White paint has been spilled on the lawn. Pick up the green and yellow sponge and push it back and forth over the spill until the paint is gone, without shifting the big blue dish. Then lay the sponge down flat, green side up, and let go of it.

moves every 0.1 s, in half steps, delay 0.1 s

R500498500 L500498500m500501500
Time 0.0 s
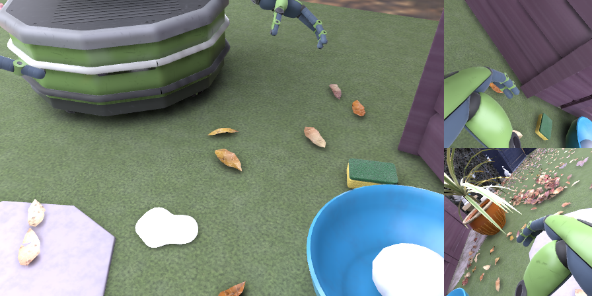C537 R423561363584541465458508410118t515472641i523610644m506610644e358449405 L544583468515541410410468471118t515527641i523390644m506390644e571500557

L501498494503504496500t500499500i500501500
L502498486508510491500t500491503i500506501m500503500
L505500474513516484500t500498501i500502500
L508500465518522477500i500501500m500502500
L509500459521526473500
L510500455523528472500
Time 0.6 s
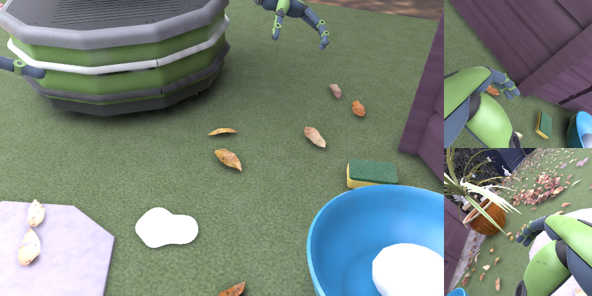C537 R423561363584541465458508410118t515472641i523610644m506610644e358449405 L544584464510547412405479478117t515525642i523393644m506393644e574497548

L508500455523530472500
L508500455523530472500
L508500455524530470500
L510502455526528470500
L508502455525528472500
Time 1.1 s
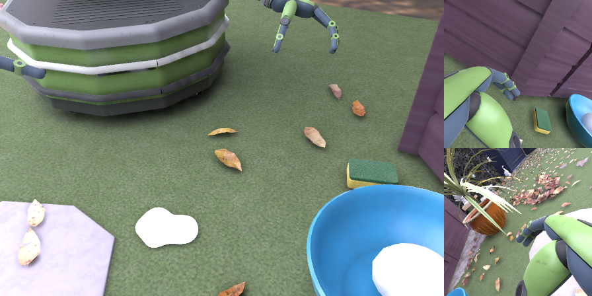C537 R423561363584541465458508410118t515472641i523610644m506610644e358449405 L546585455503560420400502498117t515525642i523393644m506393644e578491533

L508502455525528472500
L508502455523530472500
L507502452523530472500
L508502453523530472500
L507504452523528472500
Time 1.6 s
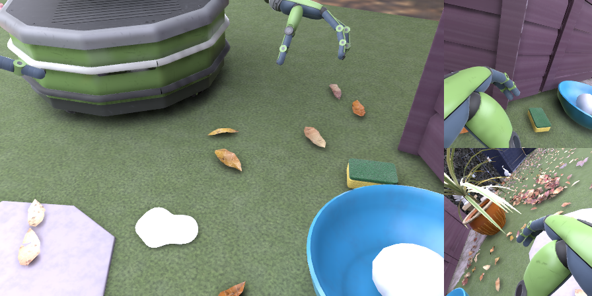C537 R423561363584541465458508410118t515472641i523610644m506610644e358449405 L548587445501573431404521521117t515525642i523393644m506393644e580484517

L508504455524528470500
L506504454523528472500
L506504454523530472500
L508506455523530472500e489468435
L506506454525530472500e485472436
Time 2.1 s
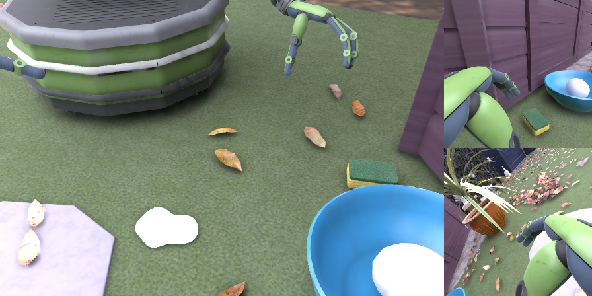C537 R423561363584541465458508410118t515472641i523610644m506610644e358449405 L549589436504583444418534545117t515525642i523393644m506393644e578477502

L506508454525528472500e483472436
L506508454523528472500
L506510456523528472500
L508510457524528470500
L506510456524530470500
